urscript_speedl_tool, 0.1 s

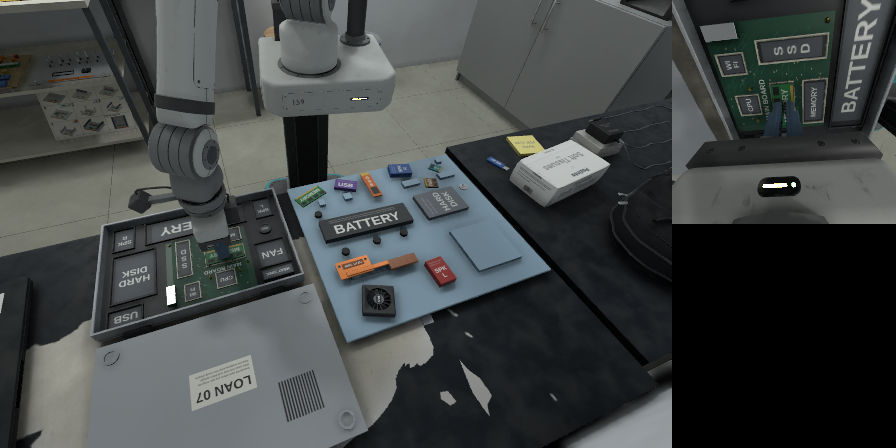R -192 502 362, -1 100 0, -34 0 94, 6. Base. Camera 536, 3 76 65, 100 -3 0

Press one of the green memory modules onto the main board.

speedl(in_tool([-0.001, 0.001, 0.064, 0.00, 0.00, 0.00]), a=5)
rq_move(237)
set_base([0.000, 0.000, 0.00])
